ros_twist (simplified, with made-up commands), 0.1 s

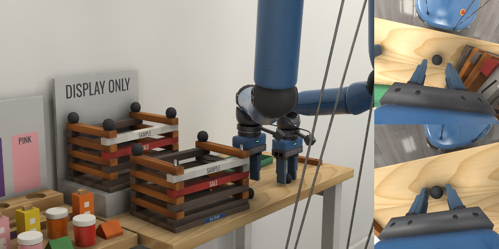R 349 -236 817, 0 -1 -100, 0 100 -1, 46. L 349 -44 858, 0 0 -100, 0 100 0, 46. Base. Camera -595 1233 1323, 66 -72 -19, -74 -68 -1

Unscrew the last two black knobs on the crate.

right_twist: {linear: {x: 0.003, y: 0.005, z: 0.076}, angular: {x: 0.00, y: 0.00, z: -0.04}}
right_gripper: {position: 0.046}
left_twist: {linear: {x: 0.002, y: 0.006, z: 0.227}, angular: {x: -0.01, y: -0.01, z: -0.10}}
left_gripper: {position: 0.046}
cmd_vel: {linear: {x: 0.000, y: 0.000}, angular: {z: 0.00}}
